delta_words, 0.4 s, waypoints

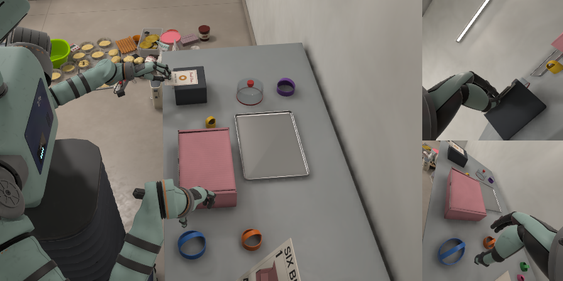R -53 880 553, 0 100 0, 68 0 74, 62, tips 13 2 105, 17 76 105, 3 77 105. L -173 979 1164, 77 64 8, -63 77 -6, 0, tips 13 -36 103, 17 -47 105, 3 -49 105. Base. Camera 1880, -1 75 66, 100 2 0

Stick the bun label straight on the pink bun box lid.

R right 0 close 1 L left 1 up 2 tipaway 0t502486494i499513495m501509496 B500500500
